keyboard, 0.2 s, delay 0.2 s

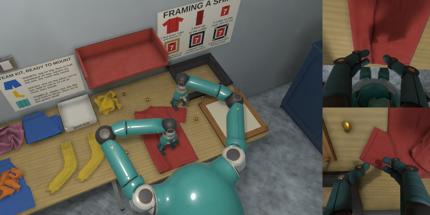R 127 1417 1046, 0 100 -1, -91 -1 -42, 29, tips 0 -24 145, 12 23 147, -12 23 147. L 50 1390 740, -1 100 0, 92 1 40, 30, tips 0 24 145, 12 -23 147, -12 -23 146. Base. Camera 1491, 1 81 59, 100 -1 0

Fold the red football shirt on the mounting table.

R> d2 f2 w1 L> d24 f2 x2
